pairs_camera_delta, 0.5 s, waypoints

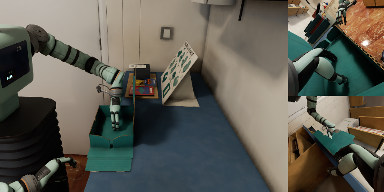R -251 248 715, 46 39 80, 46 -87 16, 32, tips 12 17 104, 18 62 105, 3 62 105. L -126 119 941, -2 91 42, -16 -42 90, 61, tips 13 -3 105, 17 -77 105, 3 -76 105. Base. Camera 1382, 2 -91 -42

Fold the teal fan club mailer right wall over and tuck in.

R: position x=+40 y=+35 z=+18 rotation rx=+7.4 ry=+8.6 rz=-3.7 grip=+1 thumb thumb_x=+0 thumb_y=+0 thumb_z=+0 index index_x=+0 index_y=-1 index_z=+1 middle middle_x=+1 middle_y=+0 middle_z=+0 | L: position x=+0 y=+11 z=+7 rotation rx=+0.8 ry=-0.3 rz=+0.6 grip=+2 thumb thumb_x=+0 thumb_y=-2 thumb_z=+0 index index_x=+0 index_y=+1 index_z=+0 middle middle_x=+0 middle_y=-7 middle_z=+2 | base forward=+0 left=+0 turn_left=+0.0
